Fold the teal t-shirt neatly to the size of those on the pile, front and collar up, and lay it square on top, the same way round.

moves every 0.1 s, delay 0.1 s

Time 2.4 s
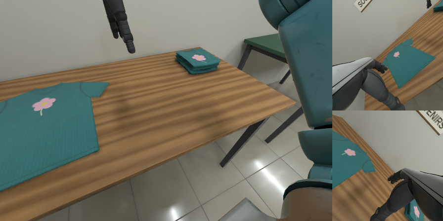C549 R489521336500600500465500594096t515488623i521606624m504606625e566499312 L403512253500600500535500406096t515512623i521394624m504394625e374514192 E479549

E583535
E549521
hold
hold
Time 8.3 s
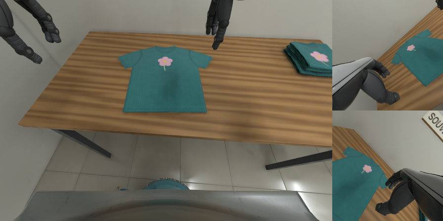C558 R533548338500600501500499600052t515514624i521581625m504582625e601524293 L439540315500600500500500400056t515488625i521417626m504417625e375519268 E500558

R505534491t500499500i501500500m500499500 L520537513t501478497i500514499m500506499
R505534492i500501500 L519538512t500498500i500502500m500502500
R504534493i500501500 L517539511t500508501i500496501m500500501
R504535493 L516539510t499513501i500493500
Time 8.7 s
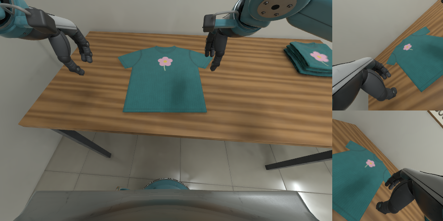C558 R536563334500600500500500600051t515514624i521580625m504580625e606532291 L448557321500600500500500400038t516476624i521425625m504421625e379525276 E500558

R503535494 L515539510m500499500
R503535494 L514540509
R502535495 L513541508
R503535495 L512541508
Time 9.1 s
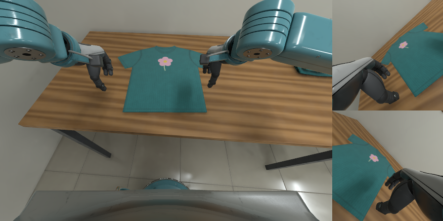C558 R537578331500600500500500600052t515514624i521581625m504580625e608541289 L454574325500600500500500400052t515487624i521420625m504420625e384533282 E500558

R502534496 L511541507
R502533496 L509540506
R501529497 L507535504
R501524498 L505529503
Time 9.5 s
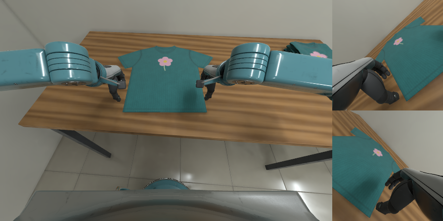C558 R538593329500600500500500600052t515514624i521581625m504580625e609548286 L459592328500600500500500400052t515487624i521420625m504420625e387542285 E500558

R501518499 L504521502e504509503
R500512499 L503515501e504504503
R500506500 L502508501
R500502500
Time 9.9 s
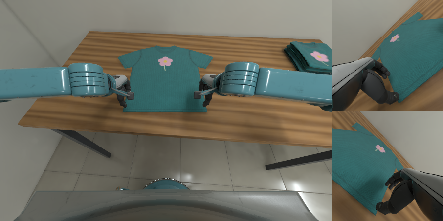C558 R538600329500600500500500600052t515514624i521581625m504580625e609551285 L460600329500600500500500400052t515487624i521420625m504420625e389545286 E500558

L499500500
hold
R500500500
R500503500 L500503501
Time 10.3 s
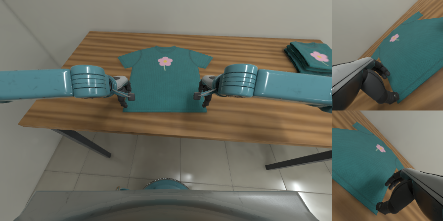C558 R538600329500600500500500600052t515514624i521581625m504580625e609551285 L460600329500600500500500400052t515487624i521420625m504420625e389545286 E500558

R500506501 L499507501
R499510502 L499510501
R499512502 L499511502
R499512501 L499512502
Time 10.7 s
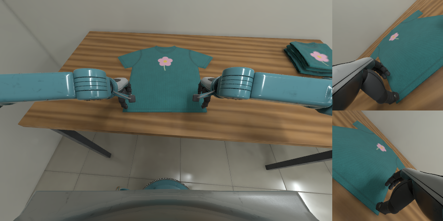C558 R538604330500600500500500600052t515514624i521581625m504580625e609553285 L460604329500600500500500400052t515487624i521420625m504420625e389547286 E500558

R499512501 L499512502
R499511501 L498511502
R500509502 L499508502
L499504501
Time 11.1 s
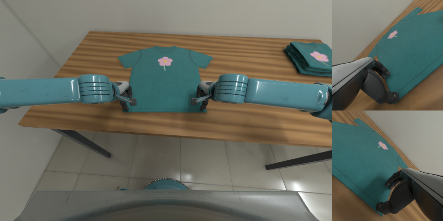C558 R538608330500600500500500600052t515514624i521581625m504580625e608556285 L459608330500600500500500400052t515487624i521420625m504420625e389549285 E500558

R500501500 L500502500
hold
hold
R500501500 L500501500
R500502500 L500502500
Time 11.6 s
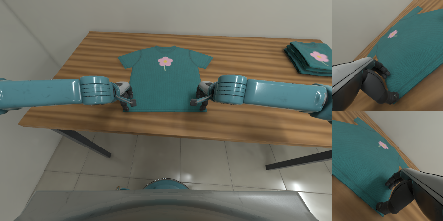C558 R537609330500600500500500600052t515514624i521581625m504580625e608556285 L459609330500600500500500400052t515487624i521420625m504420625e389550285 E500558

R500502500
hold
hold
R500501500 L500501500
R500502500e500497501 L500502500
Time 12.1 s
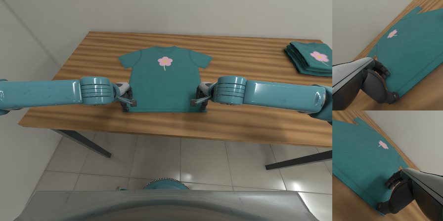C558 R537609330500600500500500600052t515514624i521581625m504580625e608556285 L459609330500600500500500400052t515487624i521420625m504420625e389550285 E500558

R500502500
hold
hold
R500501500 L500502500
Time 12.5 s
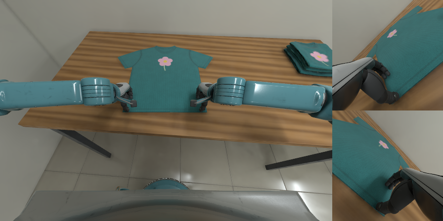C558 R537610330500600500500500600052t515514624i521581625m504580625e608556285 L459610330500600500500500400052t515487624i521420625m504420625e389550285 E500558

R500503500 L500503500
hold
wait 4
L501501500
hold
